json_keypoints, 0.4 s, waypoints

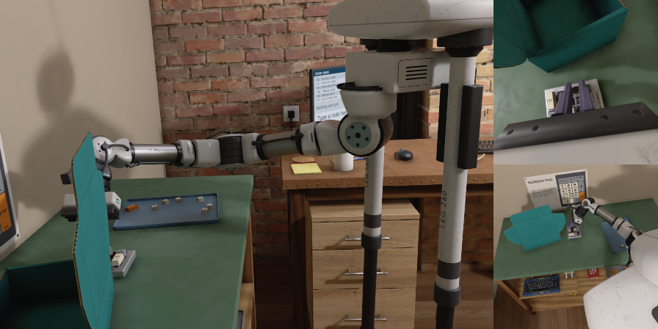R 884 -2 53, 21 60 -77, 94 -35 -2, 13. Base. Camera 832 965 475, -29 -92 -27, -95 31 -5
{"arm": {"points": [858.9, -74.3, 145.1, 868.2, 3.9, 53.0, 899.1, -7.6, 52.3]}, "base": [0.0, 0.0, 0.000]}

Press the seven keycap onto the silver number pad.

{"arm": {"points": [859.1, -73.8, 142.2, 861.2, 6.3, 49.7, 906.4, -10.0, 49.1]}, "base": [-0.6, -0.4, 0.000]}
